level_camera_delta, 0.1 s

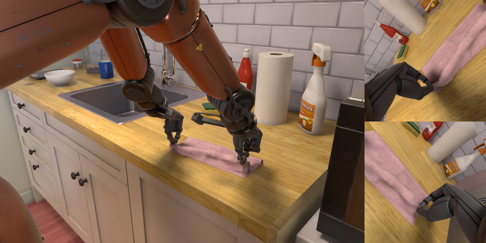R 143 352 621, 0 100 1, 61 -1 79, 0, tips 13 33 103, 14 46 104, 6 38 53, -8 36 47. L -30 352 735, 0 100 0, -60 0 -80, 0, tips 13 -34 103, 14 -46 104, 5 -38 53, -9 -36 47. Camera 385, -1 37 93, 100 2 0

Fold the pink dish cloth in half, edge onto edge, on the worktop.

R500502500500500500501t500505498i501495498m500500500r500499500 L501502500t501495498i500505498m500500500r500500500
